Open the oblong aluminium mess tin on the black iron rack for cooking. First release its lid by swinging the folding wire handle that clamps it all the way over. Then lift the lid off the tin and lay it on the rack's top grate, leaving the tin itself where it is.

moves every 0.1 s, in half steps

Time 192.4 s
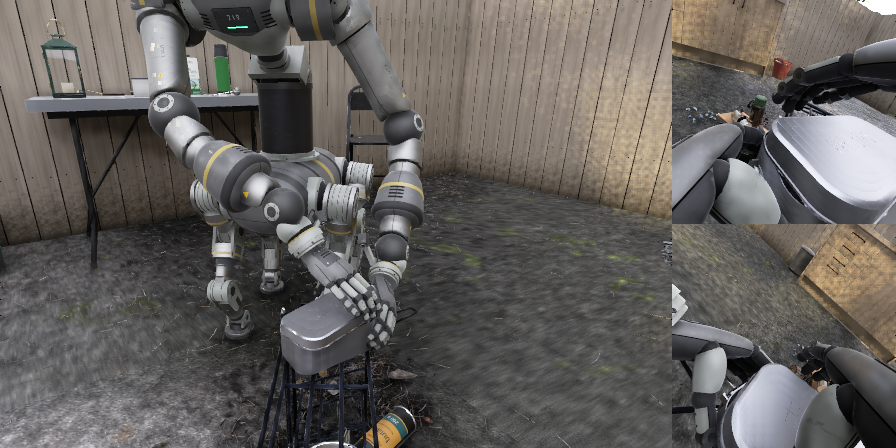C519 R502589401514599502576491435080t513474595i518610590m504605596r490606592l476598578e419513452 L507600402426550455449502586080t516507604i518409602m505410605r489413602l477415587e540523492

Ri500498501r500499501
Ri500498502
Ri500497502
R500496500t500501500i500497502
R500490500i500497502
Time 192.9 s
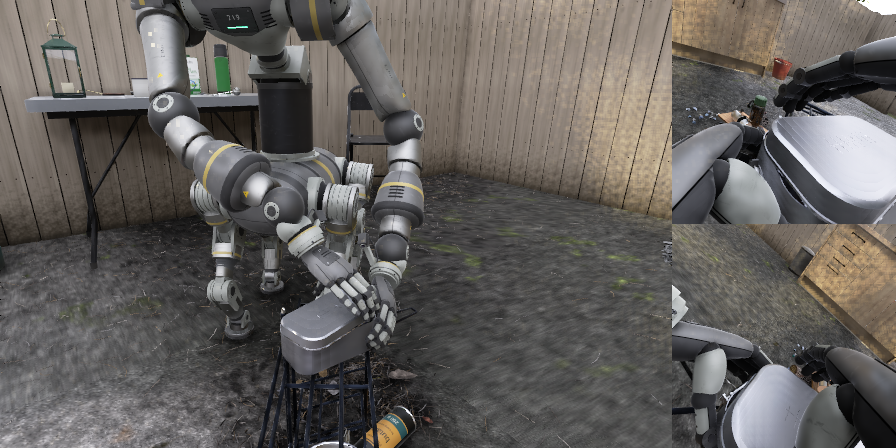C519 R502589401514599502576491435080t513475594i518606593m503604596r490604593l476599577e419513452 L507600402426550455449502586080t516507604i518409602m505410605r489413602l477415587e540523492

R500482500i500498502
R500470500i500498502
R500458500
R500450500e470490482
R498450499
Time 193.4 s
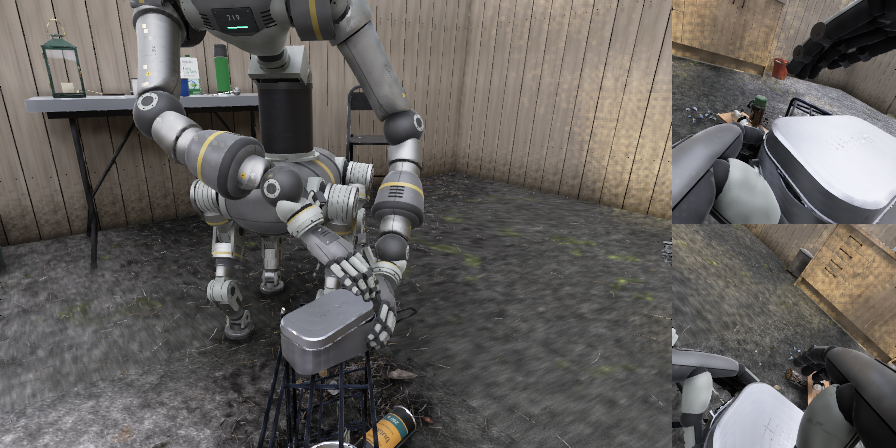C519 R502578401514599502576491435080t513475594i518604595m503604596r490604593l476599577e413512449 L507600402426550455449502586080t515507604i518409602m505410605r489413602l477415587e540523492

R500466500
hold
hold
hold
R482486505500502500500 Lt498479502i501510503m499510501r500503501
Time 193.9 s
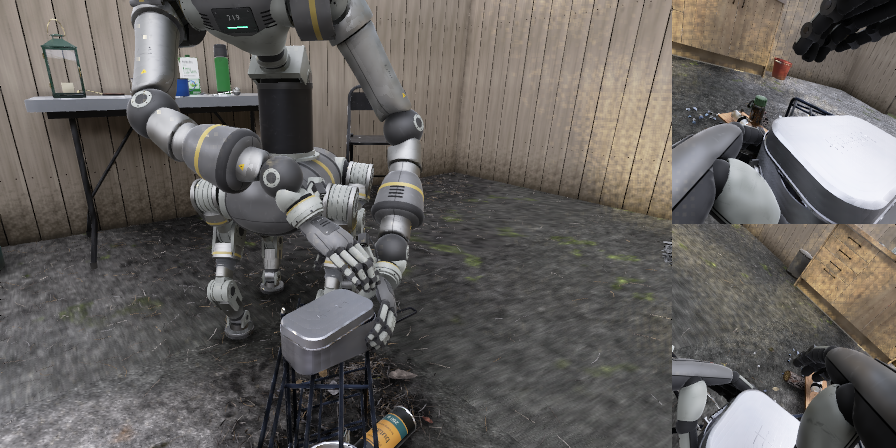C519 R502575402514599502576491435080t513475594i518604595m503604596r490604593l476599577e411511448 L507600402426550455449502586080t515508604i518409602m505410605r489413602l477415587e540523492

R460470508501504498500 Lt501500500i500501500m500501500r500501500
R436460509503508499500 Lt500501500i500500499m500500499r500499500l500499500
R427454512503510499500 L502498501i500501500m500500499l500499499
R417454517503510499500e405500509 L516484509t499500501i500499500m500500499r500499500l500499499
R414462520503510499500e405496515 L530468518503500499500i500499500m500499500r500499500l500498499
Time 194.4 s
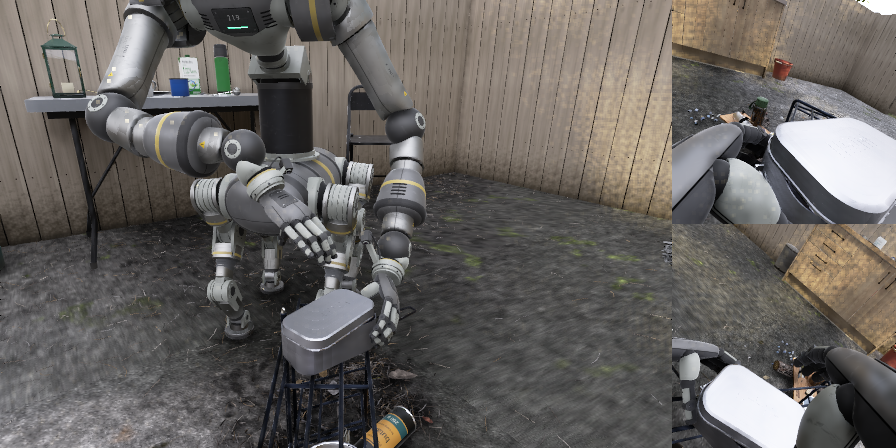C519 R483564405515599503570491429080t513475594i518604595m503604596r490604593l476600576e390513450 L510598403426550455449502586080t515510603i518407601m505408603r489411602l477414586e541522494

R412470520501510498500e408496523 L530448518507496492500t500503499i500495497m500495498r500495498l500494497
R410476523503510499500 L519434513514494483500t499508495i500489493m499492495r500491495l500491494
R408478525503510499500 L504432506518492478500t498512493i500486490m499489493r501491495l499489491
R410478523503510499500 L497438497521492475500t498513492i500489492m499489492r501491494l498489489
R410478523503510499500 L491446495521492475500t498511492m499490492r500491494
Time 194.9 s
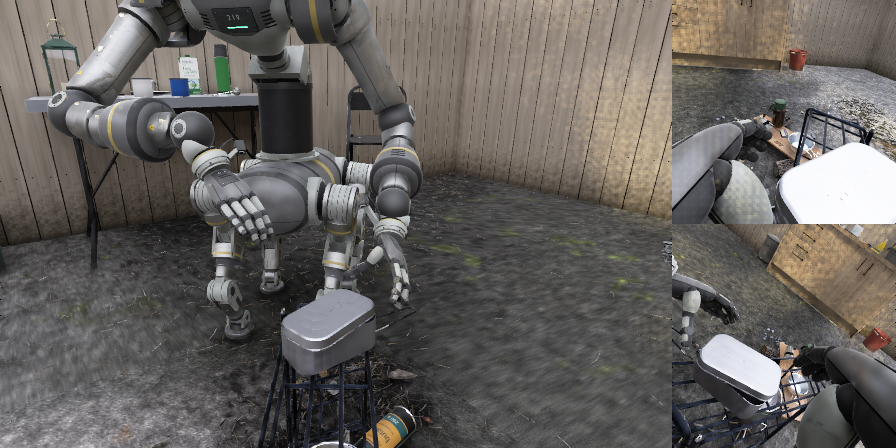C519 R459557412517599502563491423080t513475594i518604595m503604596r490604593l476600576e366511459 L513582405439569460444499583080t514524596i518392591m504395595r490399595l475401576e538519511

R408478523503510499500e417476540 L488456492521490475500i500497499m500495496r500492494
R408480523503510499500e419470543 L483468488523490476500i500498499
R411480522501510498500e424468545 L478478484523490476500m500501501l499497497e439530487
R426482520501508498500 L474488483523490476500e457526471
R442486517503506499500 L470494482521492475500l500498498e468524462
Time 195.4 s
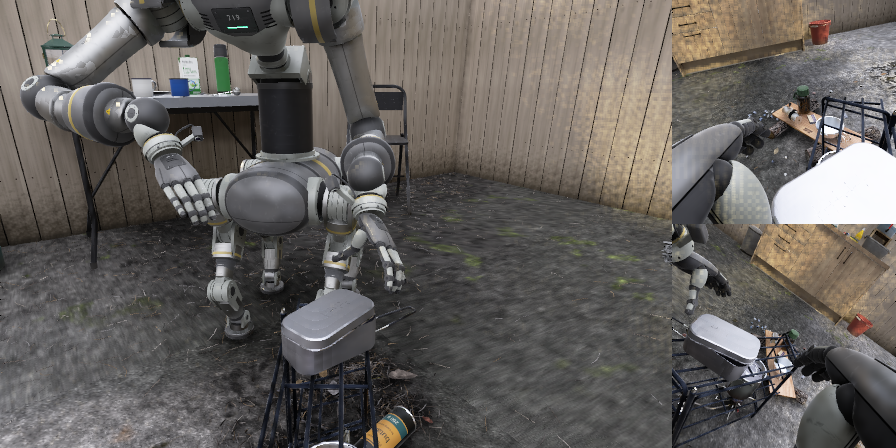C519 R437552417519598502556491417080t513475594i518604595m503604596r490604593l476600576e346504470 L508576402460587471436497577080t513528592i518390589m503392593r490392590l474397573e520527512

R459490510503504499500 L469498479521492475500e475522454
R473494506 L469500479523490476500e482520446
R487496502 L469500477523490476500i500501501e486518439
L469504477521492475500i500502502e490516434
L469508479521492475500i500503502e489512429
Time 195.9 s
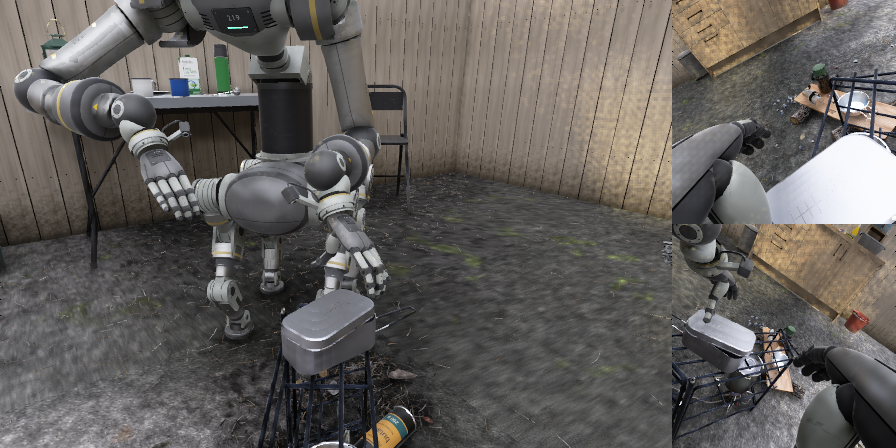C519 R431550419519598502555491417080t513475594i518604595m503604596r490604593l476600576e341501474 L500577397484598487430498571080t512528592i518391591m503393593r490392590l475397572e515532498

L469512479521492475500i500503502e488508427
R500500500500502500500 L474522483518492478500e491504436
L481534487513494485500e486504451
L488534492509496490500e490502467
L491526495506498494500e497500478
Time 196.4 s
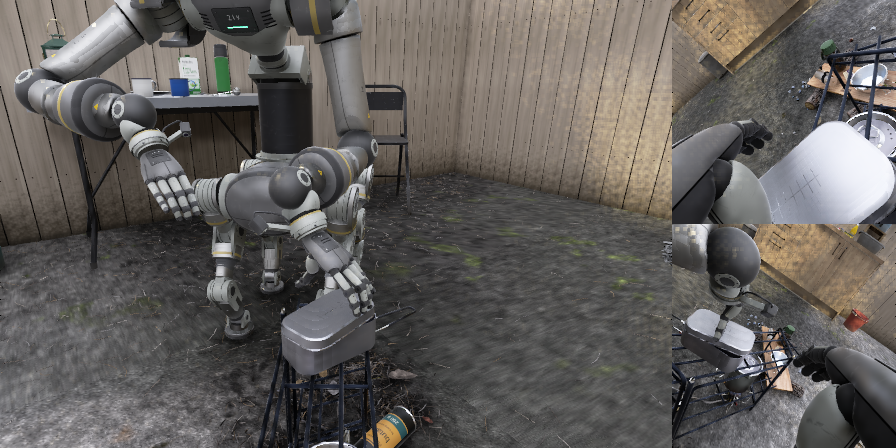C519 R431550419519598502554491416080t513475594i518604595m503604596r490604593l476600576e341501474 L495583393500600500425500567080t513528592i518393592m503393593r490392590l475397572e512534483

hold
L500504500
hold
hold
L499512497t500497502i500502502m500503502r500503503l501503504
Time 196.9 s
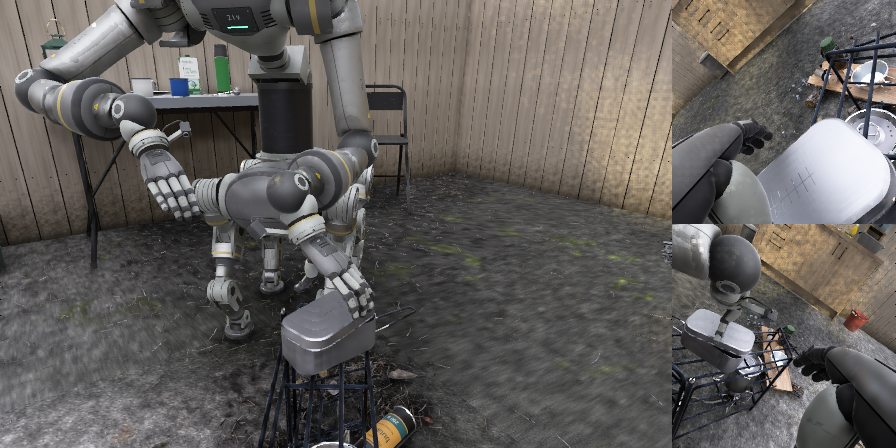C519 R431550419519598502554491416080t513475594i518604595m503604596r490604593l476600576e341501474 L495585393500600500425500566080t513528592i518394592m503393593r490392590l475397572e512534481

L499522497t500496504i500504504m500504504r500504504l501505505
L501520498m500504503r500505504
L500512500t500497502i500505504m500504504r500506504l501504504
L500506500t500498501i500507504m500505503r500506504l500503503
Lt500498501i500507504m500505503r500505504l500504504
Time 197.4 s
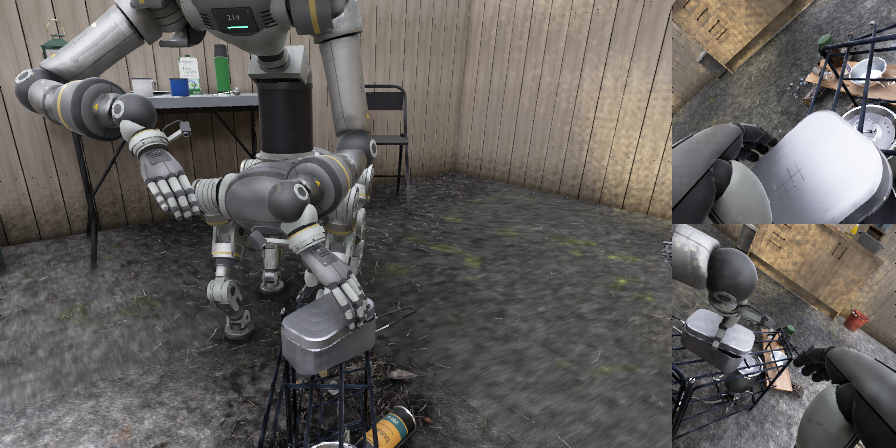C519 R431550419519598502554491416080t513475594i518604595m503604596r490604593l476600576e341501474 L495589393500600500425500567080t513523596i518401599m503400599r490401597l476404579e511534481

Lt500497502i500506504m500505504r500505503l500505504
Lt500497502i500504503m500504503r500506503
Lt500496502i500506503m500505503r500507503l500504503
Lt500496502i500507503m500506503r500505503l500504503
Lt500496502i500506503m500506503r500504502l500505504
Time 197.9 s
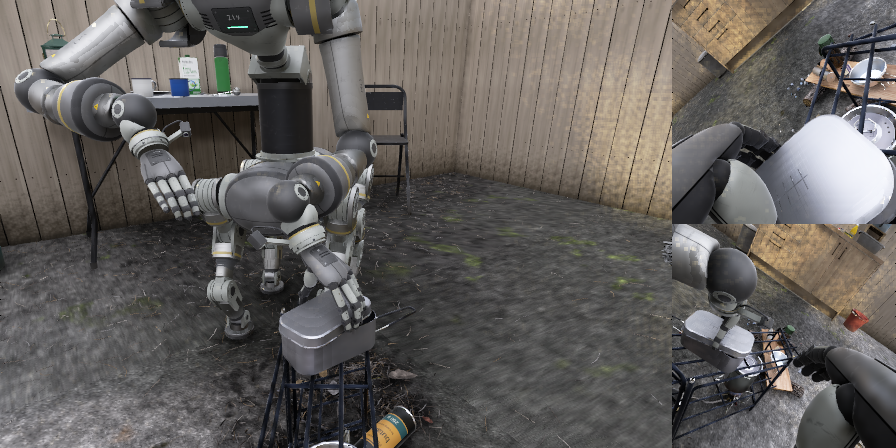C519 R431550419519598502554491416080t513475594i518604595m503604596r490604593l476600576e341501474 L495588393500600500425500567080t513518599i518409603m504408604r490409602l476410585e511534481

Li500500501m500505502r500505501l500505503
Lt500502500m500505501r500505500
Lt500502499m500505500r500499500
Lm500505500
Lt500491503i500504501m500500501r500501500l500502501
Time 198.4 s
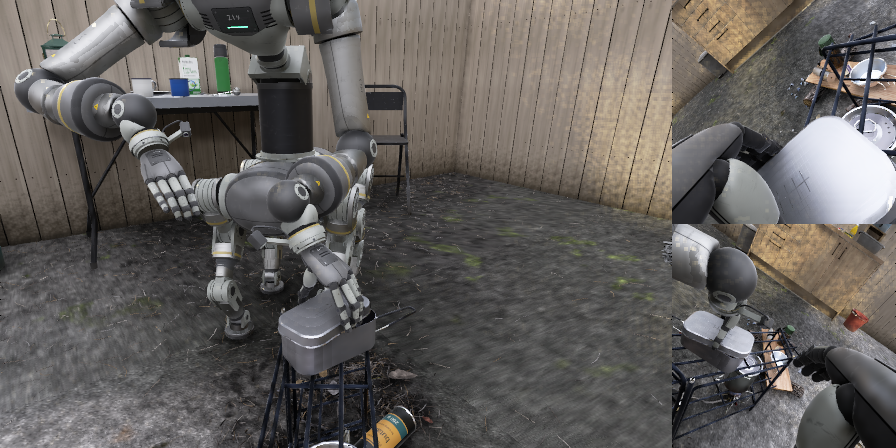C519 R431550419519598502554491416080t513475594i518604595m503604596r490604593l476600576e341501474 L495588393500600500425500567080t513520599i518410604m504413605r490410602l476414587e511534481

Lt500481506i500508503m500502501r500502500
Lt500473507i500513504m500505501r500503501
Lt500473505i500514504m500508500r500504501
hold
Lt500470504i499518504m500510500
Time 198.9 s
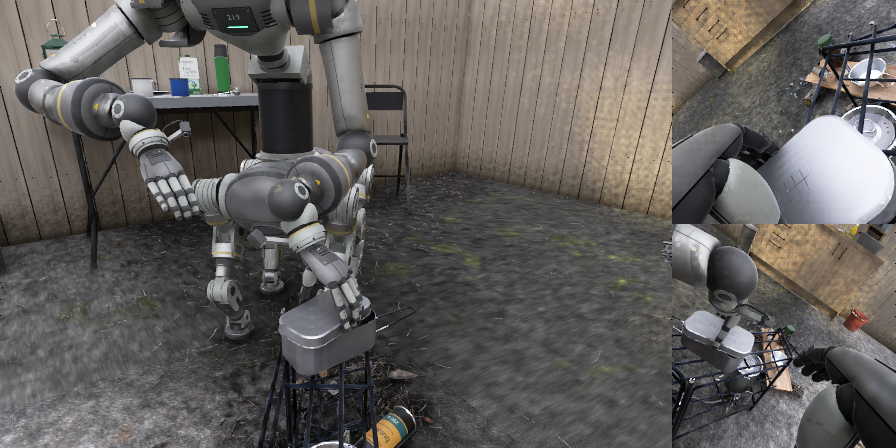C519 R431550419519598502554491416080t513475594i518604595m503604596r490604593l476600576e341501474 L495588393500600500425500567080t513515601i518409604m504411605r490411602l476416588e511534481

Lt501456502i499526505m500515501r500507502
L501506498497500497500t501455502i499528505m500516501r500508502
Lt501455501
L502506501r500507501
hold
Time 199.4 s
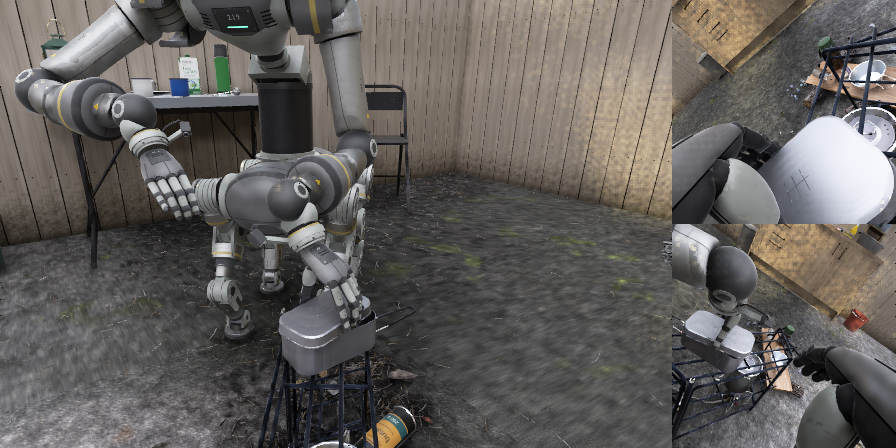C519 R431550419519598502554491416080t513475594i518604595m503604596r490604593l476600576e341501474 L495588393500600499426500567080t513515602i517410604m503412605r489412602l476416588e511534481

hold
hold
hold
hold
L500500500
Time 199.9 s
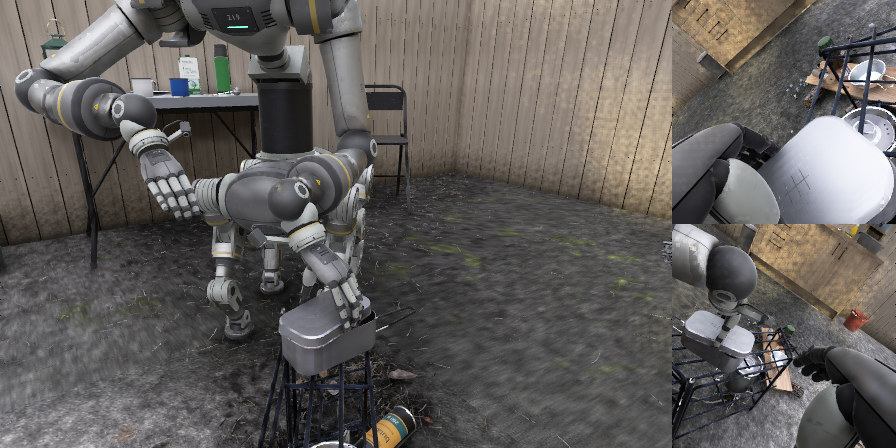C519 R431550419519598502554491416080t513475594i518604595m503604596r490604593l476600576e341501474 L495588393500600500426500567080t513515602i517410604m503412606r489412602l476416588e511534481

L500492500t500455501r501508502
R500500500 L500482500
L500476500t498456501m501516501
L500484500
hold
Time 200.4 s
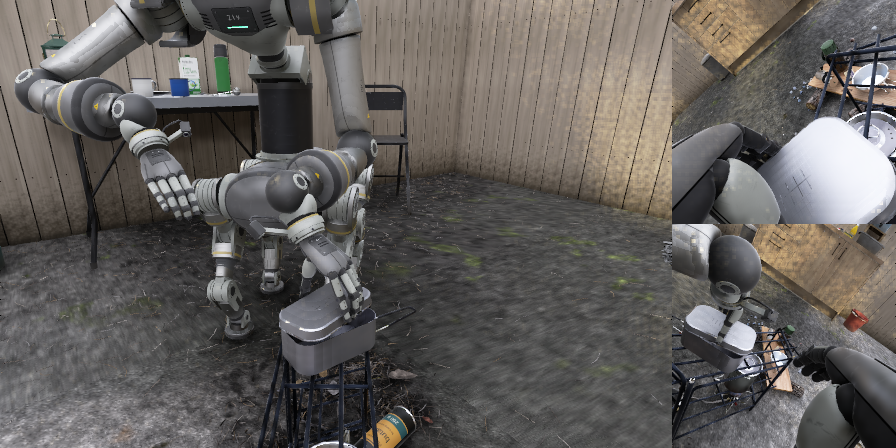C519 R431550419519598502554491416080t513475594i518604595m503604596r490604593l476600576e341501474 L495584393501600499425501567080t514514602i517410604m503411606r490411602l476416588e511534482

hold
L501496477501506503500t497457501m500517500
L500494454501510504500
L498494434501514504500e508494444
L496496423501518504500
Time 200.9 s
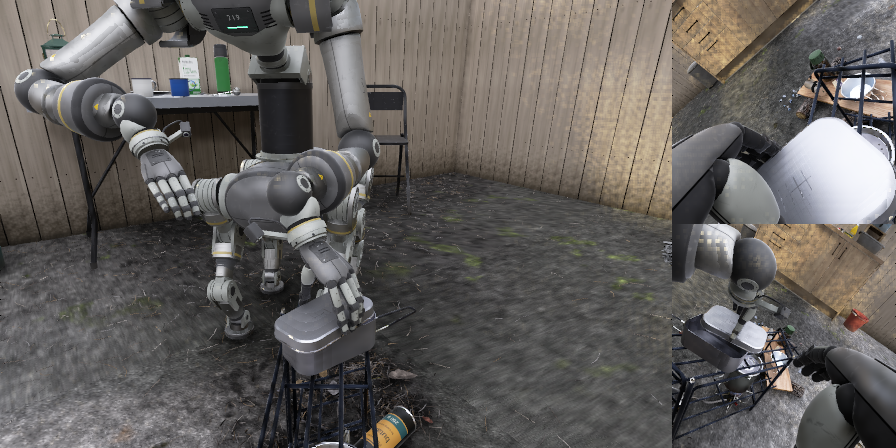C519 R431550419519598502554491416080t513475594i518604595m503604596r490604593l476600576e341501474 L495583382498600500431499573080t513514602i517410604m503412605r490411602l476416588e512533475

L498498415501518504500
L496502417501516503500t497458501i500528504
L496502417499516502500
L495506418499516502500
L499526432499514502500
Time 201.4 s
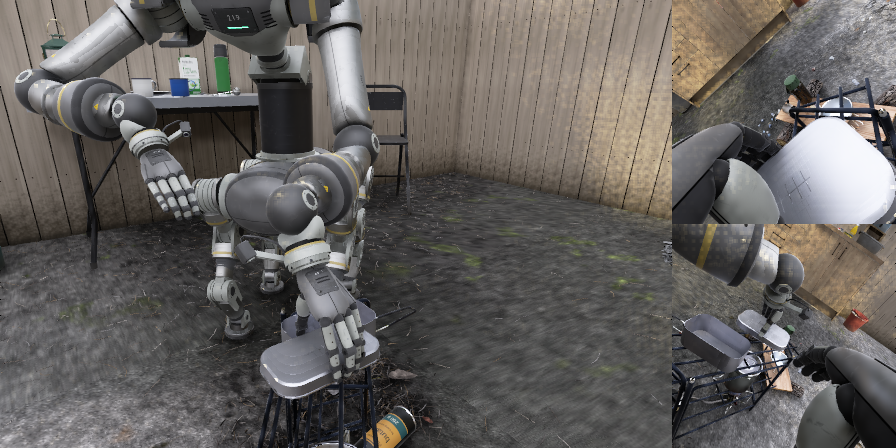C519 R431550419519598502554491416080t513475594i518604595m503604596r490604593l476600576e341501474 L493584360496600501443497582080t511514602i518411604m503412605r490412602l476416588e510529455

L498548449500510500500
L498558474500506500500t500458502m501517501
L499556491
L502550501
L500540500
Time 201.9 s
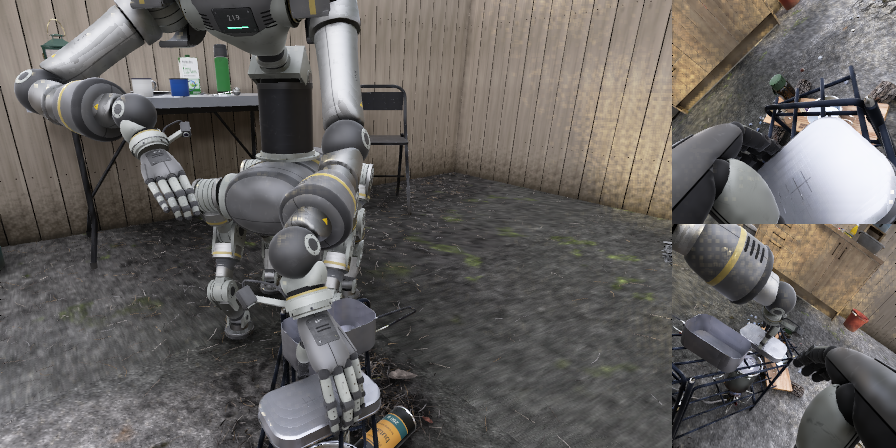C519 R431550419519598502554491416080t513475594i518604595m503604596r490604593l476600576e341501474 L493599355496600501447497584080t512515602i518412604m504412606r490412603l476416588e504526446

L499530502
L499518502
L500510500t501459502
L500508500
hold
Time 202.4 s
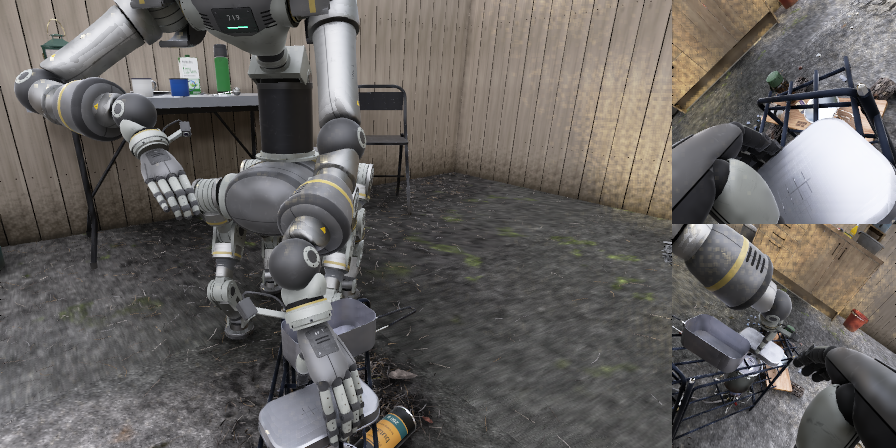C519 R431550419519598502554491416080t513475594i518604595m503604596r490604593l476600576e341501474 L493602355496600501447497584080t512515601i518412604m504412606r490412603l476416588e502525444

hold
L502506501500500500500t501469504i499519504m500512501r500506501
L502504501t500490503i500506502m500504501r500502501
L501502503t499500500i500501500m500499500r500499500
L499500502t499501500i500501500l500499499
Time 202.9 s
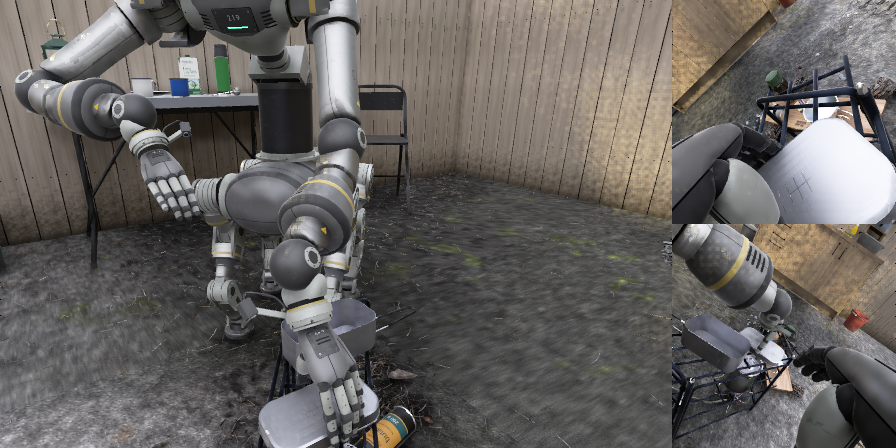C519 R431550419519598502554491416080t513475594i518604595m503604596r490604593l476600576e341501474 L493602355496600501447497585080t512518600i518410604m504411606r490411603l476416588e502525444

L499494502i500501500r500499499l500498499
L500486500t500499500i500499500m500499499
L502476501t500502498i500497499m500497498r500497498l500497498
L501460498t501504497i500493496m500493496r500493496l500494496e522502511
L500432500t501505496i500491494m500490494r500490495l500491494
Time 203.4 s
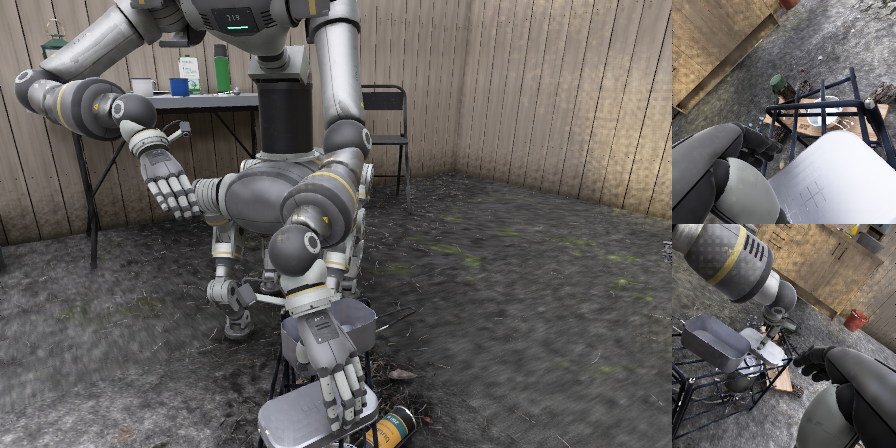C519 R431550419519598502554491416080t513475594i518604595m503604596r490604593l476600576e341501474 L493595355496600501447497584080t512521598i518407603m504406603r490406599l476410584e505526446

L499408502t500506496i500488492m500489493r500490494l499489492
L502400513t502504498i500489493m500493496r500493496
L501404530t499501499i500493494l500495496
L502416553t500500499
L502428572i500499498e539512555
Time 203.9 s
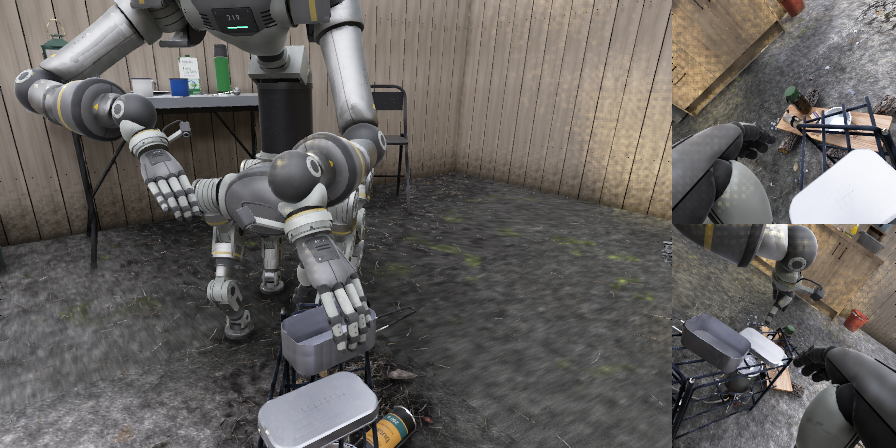C519 R431550419519598502554491416080t513475594i518604595m503604596r490604593l476600576e341501474 L494570364496600501447497585080t512524595i518397596m504397598r490397594l476401577e513528455

L503436583t501500500i500501500e541510562
L501442582e533508559
L502452572
L500462557
L500472540
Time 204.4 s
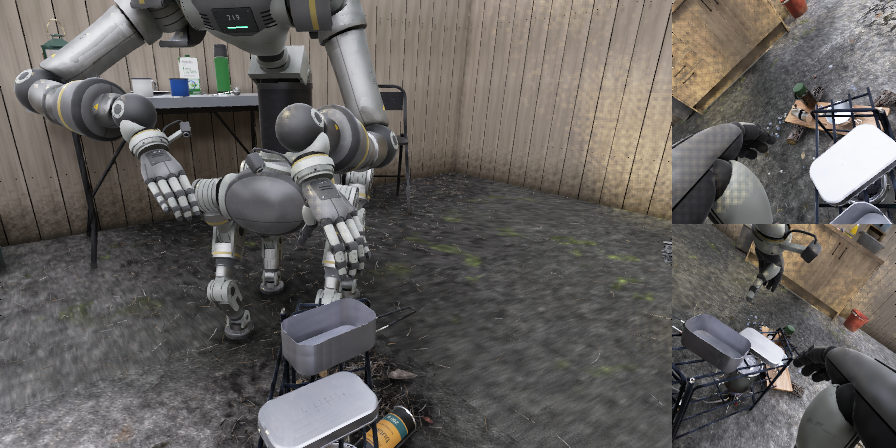C519 R431550419519598502554491416080t513475594i518604595m503604596r490604593l476600576e341501474 L494557382496600501447497585080t513524596i518398596m504397598r490397594l476401577e521530470

L500482525
L502492513
hold
hold
hold
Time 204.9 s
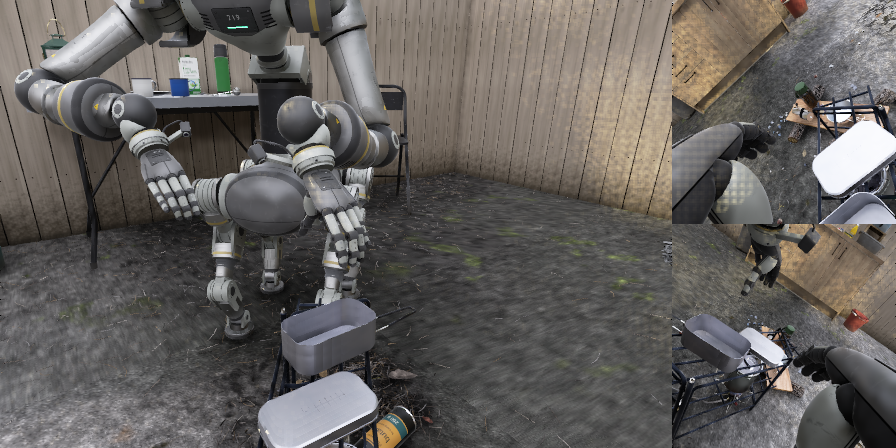C519 R431550419519598502554491416080t513475594i518604595m503604596r490604593l476600576e341501474 L494555385496600501447497585080t513524596i518398596m504397598r490397594l476401577e522530472

hold
hold
hold
hold
hold
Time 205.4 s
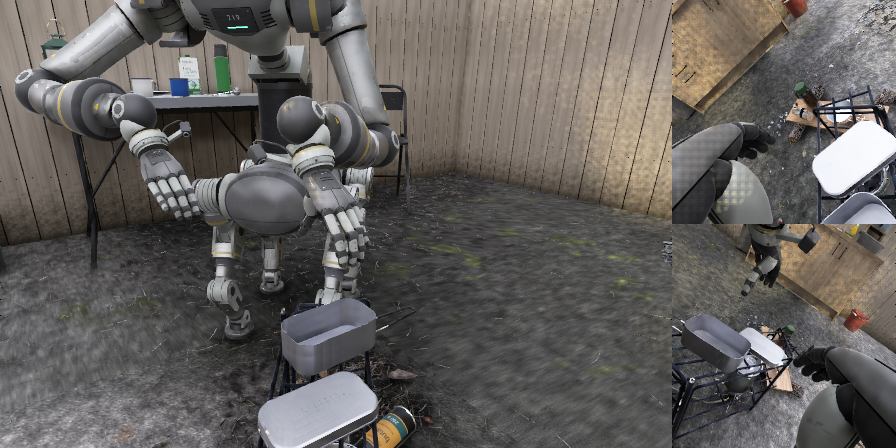C519 R431550419519598502554491416080t513475594i518604595m503604596r490604593l476600576e341501474 L494555385496600501447497585080t513524596i518398596m504397598r490397594l476401577e522530472

hold
hold
hold
hold
hold
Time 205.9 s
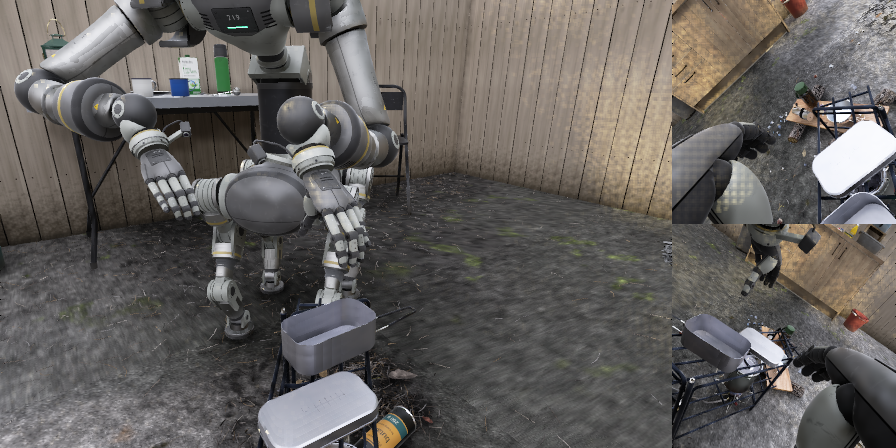C519 R431550419519598502554491416080t513475594i518604595m503604596r490604593l476600576e341501474 L494555385496600501447497585080t513524596i518398596m504397598r490397594l476401577e522530472

hold
hold
hold
hold
hold
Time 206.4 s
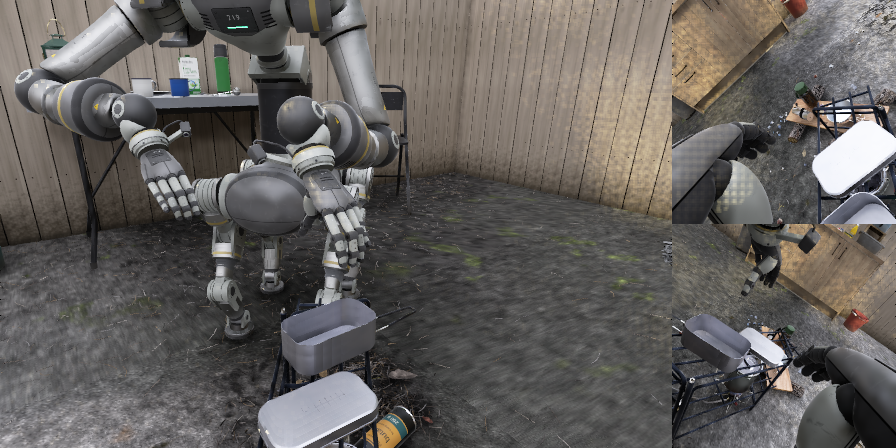C519 R431550419519598502554491416080t513475594i518604595m503604596r490604593l476600576e341501474 L494555385496600501447497585080t513524596i518398596m504397598r490397594l476401577e522530472

done
